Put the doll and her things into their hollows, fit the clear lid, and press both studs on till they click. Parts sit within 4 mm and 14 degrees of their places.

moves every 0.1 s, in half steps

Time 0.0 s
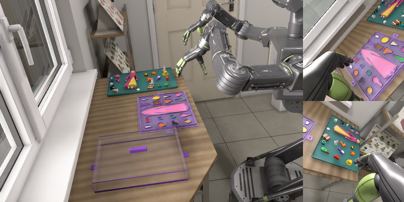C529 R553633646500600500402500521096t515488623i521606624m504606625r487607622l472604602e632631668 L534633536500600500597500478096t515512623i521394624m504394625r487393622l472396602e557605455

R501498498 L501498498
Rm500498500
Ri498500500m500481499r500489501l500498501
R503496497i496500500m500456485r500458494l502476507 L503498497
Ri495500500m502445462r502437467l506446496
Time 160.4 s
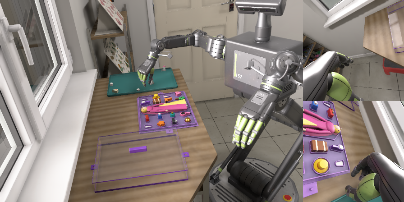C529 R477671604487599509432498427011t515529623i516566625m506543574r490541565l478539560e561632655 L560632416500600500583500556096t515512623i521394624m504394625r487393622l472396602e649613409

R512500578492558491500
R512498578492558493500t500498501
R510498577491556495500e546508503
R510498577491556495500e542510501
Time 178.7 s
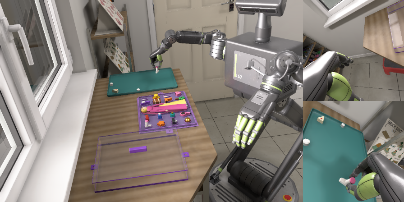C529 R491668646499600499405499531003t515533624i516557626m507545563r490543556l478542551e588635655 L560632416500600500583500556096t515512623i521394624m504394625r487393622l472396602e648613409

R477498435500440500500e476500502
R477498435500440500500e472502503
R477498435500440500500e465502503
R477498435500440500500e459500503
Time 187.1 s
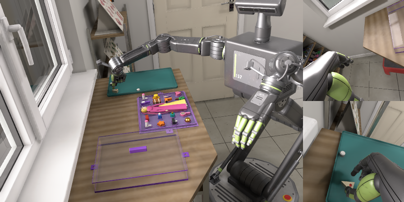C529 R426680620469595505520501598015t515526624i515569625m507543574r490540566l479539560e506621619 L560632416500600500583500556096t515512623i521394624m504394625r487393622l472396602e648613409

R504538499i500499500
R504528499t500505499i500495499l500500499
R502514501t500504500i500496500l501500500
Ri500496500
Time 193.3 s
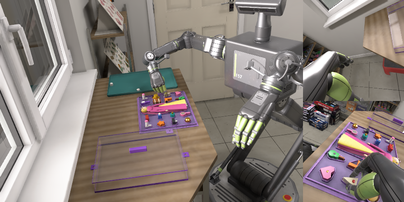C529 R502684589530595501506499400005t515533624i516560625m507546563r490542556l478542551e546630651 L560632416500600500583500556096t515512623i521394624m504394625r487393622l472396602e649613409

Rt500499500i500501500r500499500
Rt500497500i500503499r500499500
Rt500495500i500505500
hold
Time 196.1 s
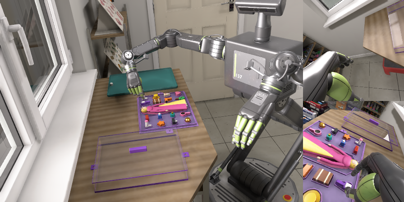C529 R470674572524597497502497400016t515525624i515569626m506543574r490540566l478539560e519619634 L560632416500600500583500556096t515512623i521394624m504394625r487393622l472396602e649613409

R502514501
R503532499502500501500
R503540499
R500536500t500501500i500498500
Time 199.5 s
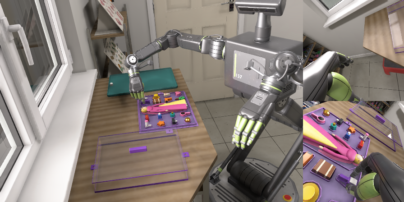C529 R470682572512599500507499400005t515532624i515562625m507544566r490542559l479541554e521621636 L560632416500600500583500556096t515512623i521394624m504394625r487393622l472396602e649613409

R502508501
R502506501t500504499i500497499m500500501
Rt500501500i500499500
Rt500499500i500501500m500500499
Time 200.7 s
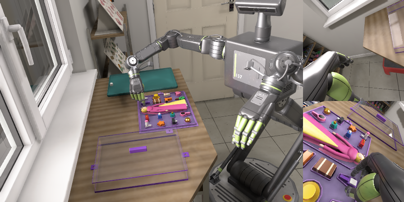C529 R470684572512599500507499400014t515527624i515568626m507544571r490540563l478541556e521621636 L560632416500600500583500556096t515512623i521394624m504394625r487393622l472396602e649613409

Rm500500502r500500502
Rm499500502
R500496500
R502484501m500500502l501499501
R504468501m500500501r500501501
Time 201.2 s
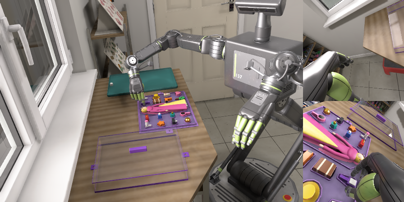C529 R470682572512599500507499400014t515527625i515568626m506543574r490540565l478540559e521621636 L560632416500600500583500556096t515512623i521394624m504394625r487393622l472396602e649613409

R504442501
R502422494l500499501
R503418467
R501428435
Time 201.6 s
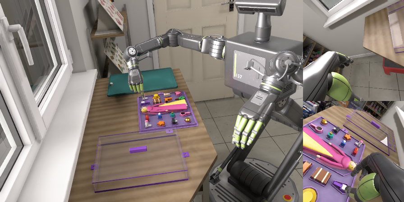C529 R471669570512599500507499400014t515527625i515568626m506543574r490540566l478539560e521620636 L560632416500600500583500556096t515512623i521394624m504394625r487393622l472396602e649613409

R500456401501500503500
R500486382501500504500
R500498374498498506500e450476435
R500500375e451474426
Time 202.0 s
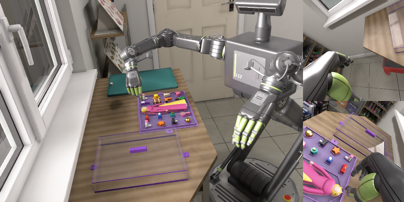C529 R470663542509600500508499400014t515527625i515568626m506543574r490540566l478539560e508614620 L560632415500600500583500556096t515512623i521394624m504394625r487393622l472396602e649613409

R499498377499500504500
R502498376498500506500
R502498374498500506500
R502498376498500506500e467486402
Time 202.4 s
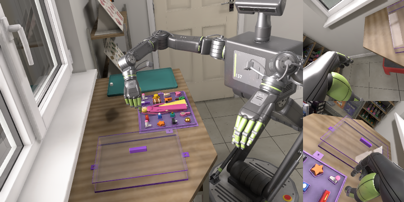C529 R470663518507600500508499400014t515527625i515568626m506543574r490540566l478539560e501612606 L560633415500600500583500556096t515512623i521394624m504394625r487393622l472396602e649613409

R499498377498500506500e474484396
R499498377500500506500e481486388
R501498378500500506500
R501498378498500506500
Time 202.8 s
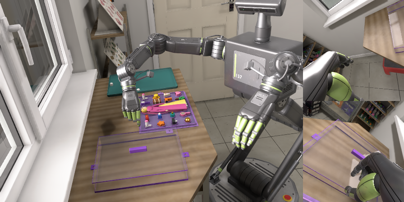C529 R469663491504600500509500400014t515527625i515568626m506543574r490540566l478539560e496609582 L560633415500600500583500556096t515512623i521394624m504394625r487393622l472396602e649613409

R500498386
R499498396499500504500
R499500415498500506500e517508406
R498500436e519506426
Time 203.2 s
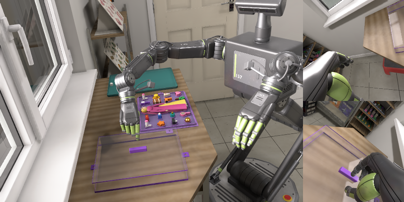C529 R469663466501600500509499400014t515527625i515568626m506543574r490540566l478539560e499612555 L560633415500600500583500556096t515512623i521394624m504394625r487393622l472396602e649613409

R499502460
R500502481499500502500
R500502494
hold
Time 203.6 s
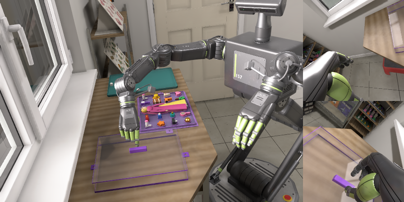C529 R469664461500600499509499400014t515527625i515568626m506543574r490540566l478539560e500613551 L560633415500600500583500556096t515512623i521394624m504394625r487393622l472396602e649613409

hold
hold
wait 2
R498498506
hold
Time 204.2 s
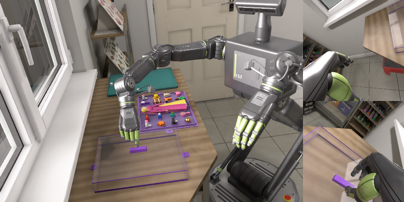C529 R469664461500600499509499400014t515527625i515568626m506543574r490540566l478539560e500613551 L560633415500600500583500556096t515512623i521394624m504394625r487393622l472396602e649613409

hold
hold
R501514503
R502528501500502500500
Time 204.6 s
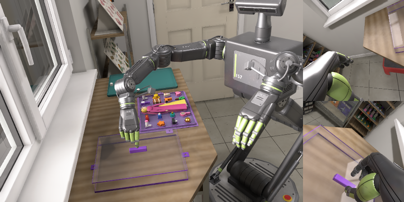C529 R469667461500600499509499400014t515527625i515568626m506543574r490540566l478539560e500614551 L560633415500600500583500556096t515512623i521394624m504394625r487393622l472396602e649613409

R502536501
R501534503t500501500i500499500
R501524503t501509498i501491498m500500499r500500499l501500499
R501512503t500503500i500497500m500500501l501500500
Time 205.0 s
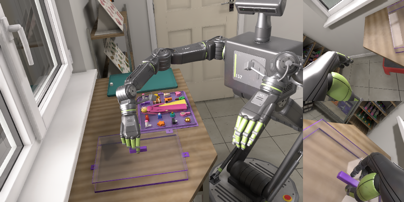C529 R469673461500600499508499400007t515531624i516563625m506543574r490540566l479539559e500618551 L560633415500600500583500556096t515512623i521394624m504394625r487393622l472396602e649613409

Rt501511497i501489497m500500499r500500499l500500499
R501500503t502519493i503482493m500500497r500500497l500500498
Rt499498501i499502501m500500501r500500501l500500501
Rt500507498i501492498m500500501r501500500l501500500
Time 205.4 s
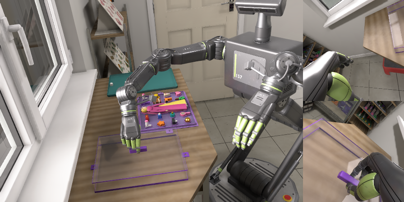C529 R469674461500600499508499400004t516533624i516562625m506543573r490540565l479539559e500618551 L560633415500600500583500556096t515512623i521394624m504394625r487393622l472396602e649613409

Rt502520493i503479492m500500498r500501498l500501498
Rt504530486i506470485r500500497l501500497
Rm500500497r500500497l501500497
Rt504531486i506470485m500500497r500500497l501501498
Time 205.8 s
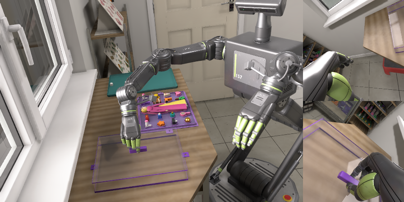C529 R469674461500600499508499400002t516535623i516559624m506544570r490540562l479539556e500618551 L560633415500600500583500556096t515512623i521394624m504394625r487393622l472396602e649613409

Rm500500497l500500498
Rm500500497r500500497l500500498
Rm500500497l500500498
Rm500500497r500501497l500501498
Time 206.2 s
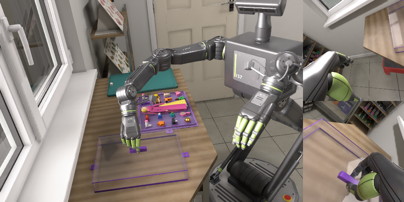C529 R469674461500600499508499400002t516535623i516559625m506544566r491540559l479540553e500618551 L560633415500600500583500556096t515512623i521394624m504394625r487393622l472396602e649613409

R503490505
R503478505m500500497l500501499
R501458504m500501498r499501498l500501499
R503442505e502468501
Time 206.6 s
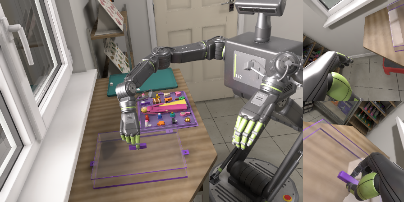C529 R469668462500600500508500400002t516535623i516560625m506544563r490542557l478541552e500616552 L560633415500600500583500556096t515512623i521394624m504394625r487393622l472396602e649613409

R505428516498494499500e500462513
R512426534500484500500e496466524
R518448561500472500500e488480547
R525476582501462498500e485494564
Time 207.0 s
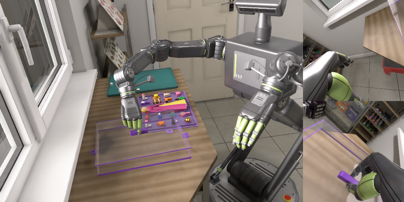C529 R472657471500600500523500403002t516535623i516560625m507545563r490542556l478541551e499609558 L560633415500600500583500556096t515512623i521394624m504394625r487393622l472396602e649613409

R528492594501456498500e486504573
R529496594500454500500e488508568
R529498594500456500500e492508567
R529498594501456498500
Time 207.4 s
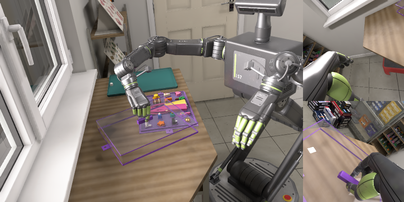C529 R478656491499600499553500416002t516535623i516560625m507545563r490542556l478541551e496610575 L560633415500600500583500556096t515512623i521394624m504394625r487393622l472396602e649613409

R530498592501454498500
R530498592501454498500
R529498594501456498500
R529496594501456498500e506500553
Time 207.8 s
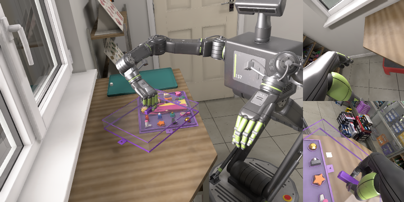C529 R484656511499600499578500438002t516535623i516560625m507545563r490542556l478541551e496612588 L560633415500600500583500556096t515512623i521394624m504394625r487393622l472396602e649613409

R529498594501454498500
R530498592500454500500
R530498592502456501500
R528498592503456499500
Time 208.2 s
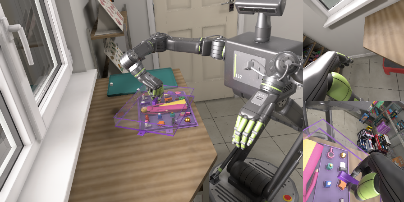C529 R491656533499600499596501471002t516535623i516560625m507545563r490542556l478541551e500614603 L560632415500600500583500556096t515512623i521394624m504394625r487393622l472396602e649613409

R530498592501454498500e515504549
R529498590501456498500e519500551
R525500582503462499500t503530486i506469484m500500499r500501500
R523506569503466499500
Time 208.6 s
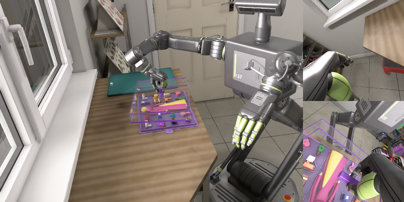C529 R496657549499600499600501497002t515535623i516560625m507545563r490542556l478541551e503614611 L560633415500600500583500556096t515512623i521394624m504394625r487393622l472396602e649613409

R517514550500474500500
R512522534500484500500
R507518517503492499500
R504512508
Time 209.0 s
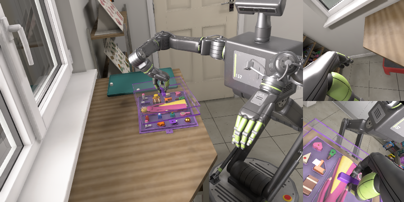C529 R498661555499600499600501508002t514535623i516560625m507545562r490543556l478541551e505616616 L560632415500600500583500556096t515512623i521394624m504394625r487393622l472396602e648613409

hold
hold
hold
hold
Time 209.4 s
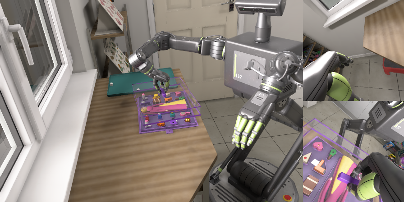C529 R498662555500600500600500508002t514536623i516560625m507545562r490543556l478541551e505616616 L560633415500600500583500556096t515512623i521394624m504394625r487393622l472396602e648613409

R502498501
R503498499
hold
Rt506530486
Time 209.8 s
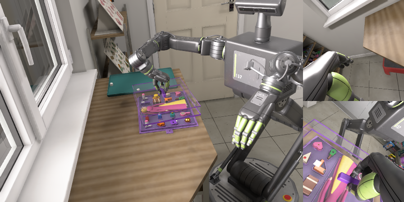C529 R498662555500600500600500508002t514536623i516560625m507545562r490543556l478541551e505616615 L560633415500600500583500556096t515512623i521394624m504394625r487393622l472396602e649613409

hold
hold
R502496501500506500500
R502496501501510498500
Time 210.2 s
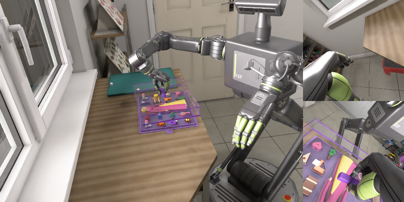C529 R498662555500600500600500505002t514535623i516560625m507545562r490543556l478541551e505616616 L560633415500600500583500556096t515512623i521394624m504394625r487393622l472396602e649613409

R502498501501512498500
R502500501501514498500
R502506501500512500500
R502512501500506500500t507530485
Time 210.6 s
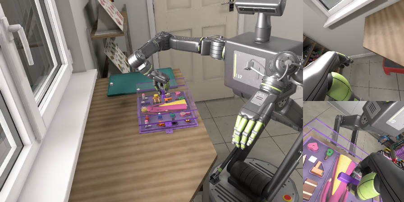C529 R498664555501600500600499496002t515535623i516560625m507545562r490543556l478541551e506618617 L560632415500600500583500556096t515512623i521394624m504394625r487393622l472396602e649613409

R502518501
R502520501
R502516501
R502510501
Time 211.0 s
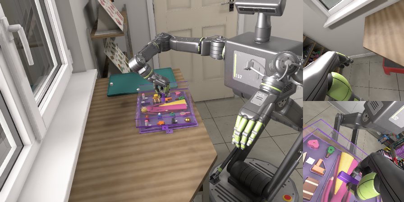C529 R498668555501600500600499496002t516536623i516560625m507545562r490543556l478541551e506619617 L560633415500600500583500556096t515512623i521394624m504394625r487393622l472396602e649613409

hold
R502498501
hold
hold
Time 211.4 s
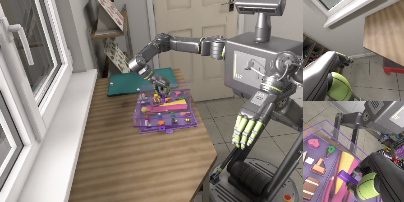C529 R498669555501600500600499496002t517536623i516560625m507545562r490543556l478541551e506619617 L560632415500600500583500556096t515512623i521394624m504394625r487393622l472396602e649613409

hold
Rt503529486
R503496503500498500500
hold
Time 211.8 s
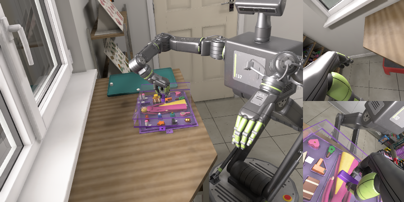C529 R498669555501600500600499497002t517536623i516560625m507545562r490543556l478541551e506619617 L560633415500600500583500556096t515512623i521394624m504394625r487393622l472396602e648613409

R502496501500496500500
R501496498498494499500
R501496498498494499500
R502496501500492500500
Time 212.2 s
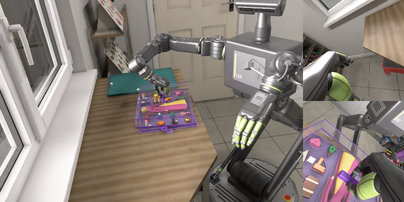C529 R498669555502600500600498502002t517536623i516560625m507545562r490543556l478541551e505619616 L560633415500600500583500556096t515512623i521394624m504394625r487393622l472396602e648613409

R502496501500492500500e497494495
R503496499498492499500e497494495
R501496498498492499500e497496495
R502498501500492500500e497498495
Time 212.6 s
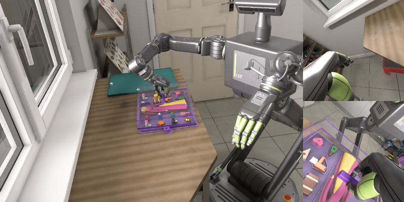C529 R498669554502600499600498507002t517536623i516560625m507545562r490543556l478541551e505618615 L560633415500600500583500556096t515512623i521394624m504394625r487393622l472396602e649613409

R502498501500492500500
R502496501498494499500
hold
R500496500499498502500
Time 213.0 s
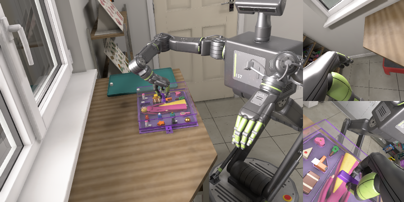C529 R498669554503600498599498511002t517536623i516560625m507545562r490543556l478541551e504618615 L560633415500600500583500556096t515512623i521394624m504394625r487393622l472396602e649613409

hold
R503496499500498500500
hold
Rt502529486
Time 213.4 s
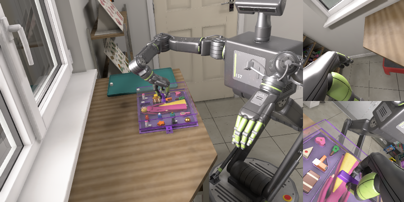C529 R498669554502600498599498512002t517536623i516560625m507545562r490543556l478541551e504618614 L560633415500600500583500556096t515512623i521394624m504394625r487393622l472396602e649613409

hold
hold
R501498503
R501500503
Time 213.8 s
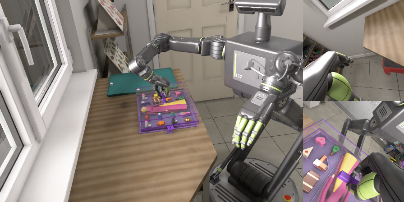C529 R498669554502600498599498512002t516536623i516560625m507545562r490543556l478541551e504618614 L560632415500600500583500556096t515512623i521394624m504394625r487393622l472396602e649613409

R501504503500498500500
R502506501
R502506501
R502510501
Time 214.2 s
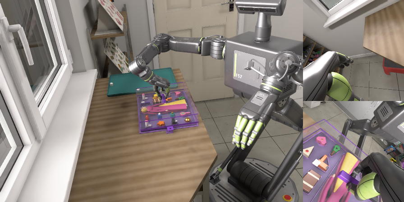C529 R498670554502600498599498513002t516536623i516560625m507545562r490543556l478541551e504619614 L560632415500600500583500556096t515512623i521394624m504394625r487393622l472396602e649613409

R502514501
R499516502
R499518502
R499520502t502522491i504476489
Rt500508498i501491497
R499520502t500499500i500501500
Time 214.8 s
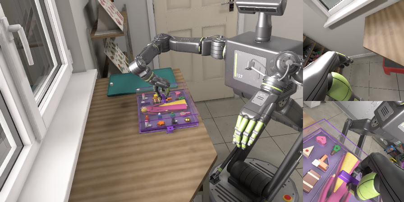C529 R498671554502600498599498513002t516535623i516560625m507545562r490543556l478541551e504619614 L560632415500600500583500556096t515512623i521394624m504394625r487393622l472396602e649613409

Rt500497500i500503500
Rt500496500i500504500
hold
Rt500496501
Rt500495501i500504501
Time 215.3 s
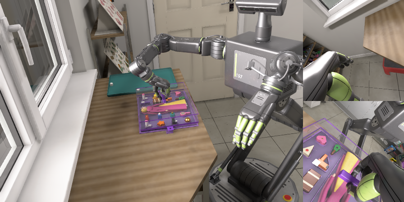C529 R498671554502600498599498513004t516534622i516562624m507545562r490543556l478541551e504619614 L560632415500600500583500556096t515512623i521394624m504394625r487393622l472396602e649613409

Rt499497502i499502501m500499512r500497509l501498508
Rt499503501i500497500m500499509r500498507l501498506
Rt500509498i501491497m500500504r500499503l500500502
Rt500510497i501490497m500500497r500500497l500500498
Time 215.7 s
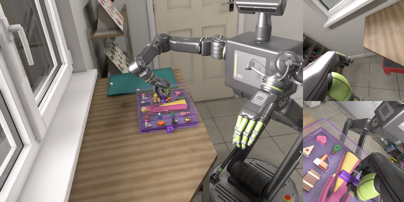C529 R498671554502600498599499513003t516535622i516561624m507544570r490541562l478540556e504619614 L560632415500600500583500556096t515512623i521394624m504394625r487393622l472396602e649613409

R501512503t500506499i501493499r500500497l501501498
R503504505t499503500i500496500m500500497r500500497l501501498
R501500504t499501500i500499500m500500497r500501497l500501498
R501496503t500499501i500500499r500501498
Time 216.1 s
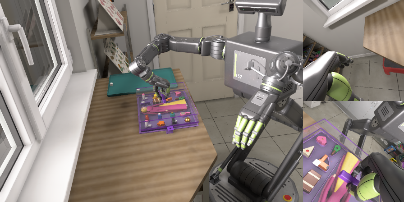C529 R498671554502600498599498513004t515534623i516562624m507543566r490541558l478541553e504619614 L560633415500600500583500556096t515512623i521394624m504394625r487393622l472396602e649613409

R503494503501504503500t500499501i500501500m500501499r500501500
R505494504501506504500m500501501r500500502l501500501
Rm500500503l501499502
R502496501499502502500t500499500m500500504r500500503
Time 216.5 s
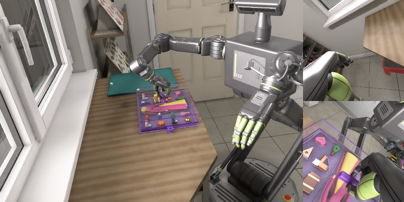C529 R498670555500600499599500510006t515533624i516563625m507544567r490541560l479540555e505619615 L560632415500600500583500556096t515512623i521394624m504394625r487393622l472396602e649613409

Rt500494501i500503501m499500505r500500504l500499503
Rt500503501m499500506r500499506l500499505
Rt500504500
Rt500507500i499500500
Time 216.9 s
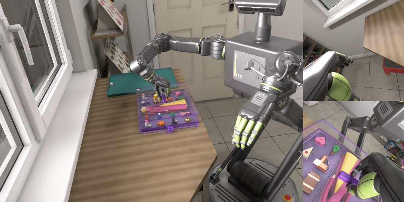C529 R498670555500600499600500510006t515534625i516566626m506543574r490540566l479539559e505619616 L560632415500600500583500556096t515512623i521394624m504394625r487393622l472396602e649613409

Rt500506500
Rt500505500
Rt500504498i500497499
R504498501t501511496i502490498m500500499r500500498l500500498
